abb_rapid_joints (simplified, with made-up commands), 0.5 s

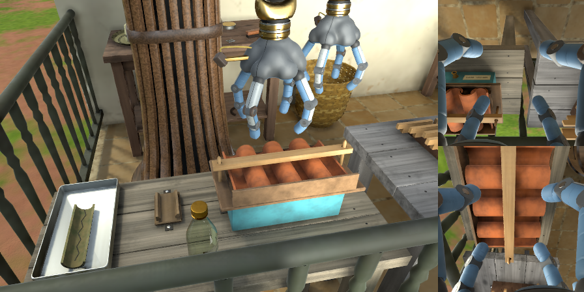R joints -79 50 83 73 -50 -79 -128, 614 174 264, 9 0 -100, -70 71 -6, 115, tips 0 -67 179, 67 0 179, 0 68 179, -68 0 179. L joints -5 -16 27 118 9 -99 -64, 407 412 235, 9 0 -100, -70 71 -6, 109, tips 0 65 179, 64 0 179, 0 -64 179, -64 0 179. Torso joints 624. Camera 1202 -33 655, -79 12 -60, 17 99 -3
T_ROB_R: MoveAbsJ [-79.3,50.1,83.2,72.8,-50.3,-78.9,-128.1], v10, fine, tool0;
T_ROB_R: g_MoveTo 115.4;
T_ROB_R: Set_thumb [0.0,-67.4,178.9];
T_ROB_R: Set_index [67.4,0.2,179.1];
T_ROB_R: Set_middle [0.1,67.6,178.8];
T_ROB_R: Set_ring [-67.6,-0.1,179.1];
T_ROB_L: MoveAbsJ [-4.8,-16.1,27.0,118.3,9.2,-98.7,-64.2], v10, fine, tool0;
T_ROB_L: g_MoveTo 109.2;
T_ROB_L: Set_thumb [0.0,64.6,179.1];
T_ROB_L: Set_index [64.2,0.2,178.8];
T_ROB_L: Set_middle [-0.2,-64.3,179.2];
T_ROB_L: Set_ring [-64.3,0.0,179.1];
Set_torso [624.1];

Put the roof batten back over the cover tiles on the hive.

Stop;
